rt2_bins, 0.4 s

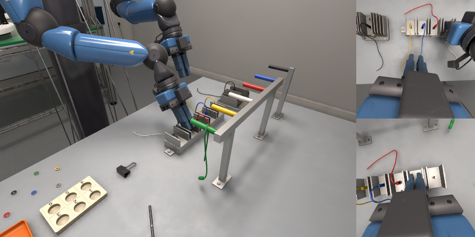R 503 9 55, 56 -2 -83, -3 -100 0, 8. L 381 152 147, 45 -9 -89, -21 -98 0, 12. Base. Camera 799 -399 424, -52 64 -56, 78 63 -1

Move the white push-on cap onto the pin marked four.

0 128 128 128 128 128 127 193 128 128 128 128 128 128 224 128 128 128
